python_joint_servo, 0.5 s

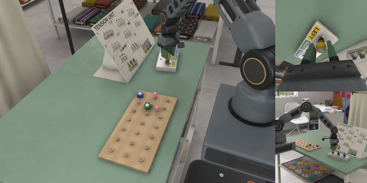R joints 41 50 86 0 44 168, 456 -341 81, 0 0 -100, 48 88 0, 35. Torso joints 496. Base. Camera 153 664 701, 33 -70 -63, -92 -40 -4
arm.servo_j([0.711, 0.869, 1.500, 0.002, 0.773, 2.933])
arm.gripper.move(0.035)
torso.move(0.496)
base.move(0.000, 0.000, 0.000)

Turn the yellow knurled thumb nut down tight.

arm.servo_j([0.711, 0.870, 1.498, 0.000, 0.775, 1.925])
